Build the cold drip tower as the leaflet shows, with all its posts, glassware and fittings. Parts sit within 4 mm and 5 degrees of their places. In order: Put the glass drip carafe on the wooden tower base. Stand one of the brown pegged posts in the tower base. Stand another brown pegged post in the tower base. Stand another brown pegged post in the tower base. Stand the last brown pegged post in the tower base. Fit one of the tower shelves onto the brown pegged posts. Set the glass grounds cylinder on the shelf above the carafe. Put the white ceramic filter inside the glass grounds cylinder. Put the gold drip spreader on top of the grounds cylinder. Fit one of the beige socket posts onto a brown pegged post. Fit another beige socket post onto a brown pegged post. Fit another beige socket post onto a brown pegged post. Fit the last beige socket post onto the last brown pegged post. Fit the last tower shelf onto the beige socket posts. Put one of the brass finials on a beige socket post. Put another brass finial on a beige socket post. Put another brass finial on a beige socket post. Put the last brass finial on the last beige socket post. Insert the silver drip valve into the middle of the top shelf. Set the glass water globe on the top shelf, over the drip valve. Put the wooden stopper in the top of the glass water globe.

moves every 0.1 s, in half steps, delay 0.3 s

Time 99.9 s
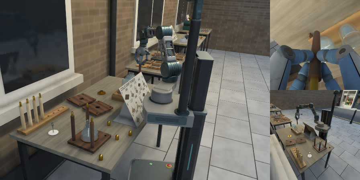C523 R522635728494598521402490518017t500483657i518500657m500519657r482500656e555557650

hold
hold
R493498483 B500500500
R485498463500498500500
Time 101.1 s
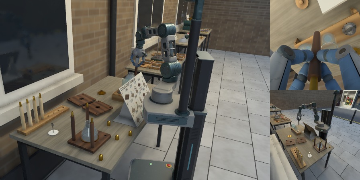C523 R511634702493597522401490514017t500483657i518500657m500519657r482500656e558550632

R457496394498492500500
R455496394498492500500
R455496394498492500500
R455498396498492500500
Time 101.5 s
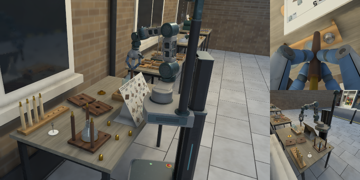C523 R501632680491597521401489509017t500483657i518500657m500519657r482500656e562548624

R457498396498490498500
R457498394498490498500
R455498394498490500500
R455500394498490500500e467498505
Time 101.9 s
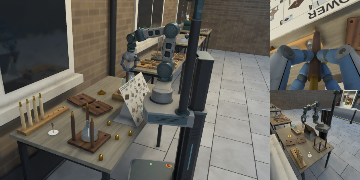C523 R492632658490597520401490503017t500483657i518500657m500519657r482500656e563548623

R455500396498490500500e458498498
R459502394498490500500
R457504394498488500500
R457506394498488500500
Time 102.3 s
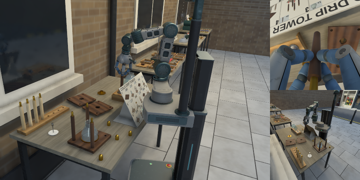C523 R483632636490597520401490496017t500483657i518500657m500519657r482500656e556548624

R463508395498488500500
R465510393500490502500
R467516393500490500500
R471520391498488500500
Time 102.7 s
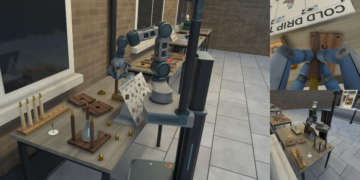C523 R474633613488598518401490488017t500483657i518500657m500519657r482500656e544548622

R477528392498488500500
R483534394498488502500
R489540395500488502500
R495544397500488500500e457520438
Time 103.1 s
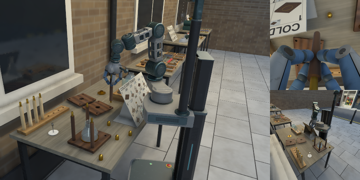C523 R467637591487598517402490480017t500483657i518500657m500519657r482500656e530550614

R497546397498490500500e457520436
R496546399498490500500e453518436
R494546399498490502500
R494544407498490502500
